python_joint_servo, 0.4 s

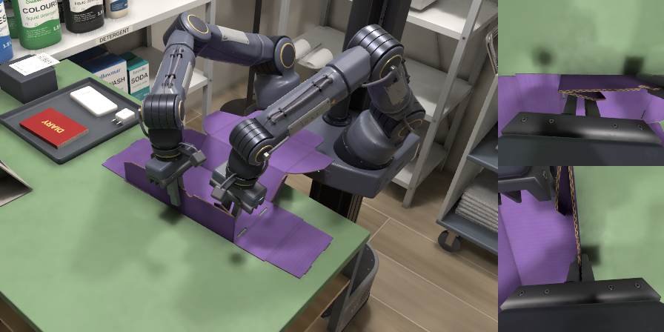R joints -1 64 43 50 -48 86 -59, 613 -40 40, -4 14 -99, 100 6 -3, 3. L joints -20 47 -12 70 -2 64 15, 575 79 38, 2 -17 -99, 4 -98 17, 13. Torso joints 461. Base. Camera 1268 599 881, -64 -44 -63, -62 78 8
right.servo_j([-0.012, 1.120, 0.744, 0.868, -0.832, 1.495, -1.030])
right.gripper.move(0.003)
left.servo_j([-0.350, 0.825, -0.201, 1.224, -0.036, 1.123, 0.260])
left.gripper.move(0.013)
torso.move(0.461)
base.move(0.000, 0.000, 0.000)

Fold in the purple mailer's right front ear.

right.servo_j([-0.007, 1.122, 0.740, 0.880, -0.836, 1.481, -1.021])
right.gripper.move(0.000)
left.servo_j([-0.355, 0.849, -0.197, 1.184, -0.033, 1.139, 0.269])
